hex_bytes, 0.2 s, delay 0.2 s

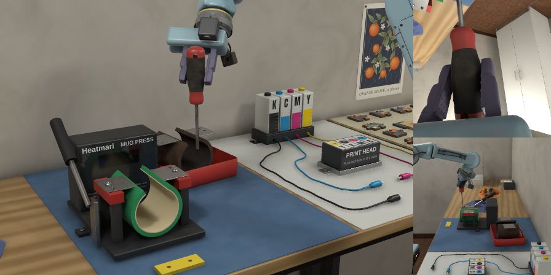R -2 201 961, -15 79 -60, 98 2 -22, 33. Camera 497, 0 31 95, 100 0 0

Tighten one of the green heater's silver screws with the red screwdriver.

84B776837800800800FF9
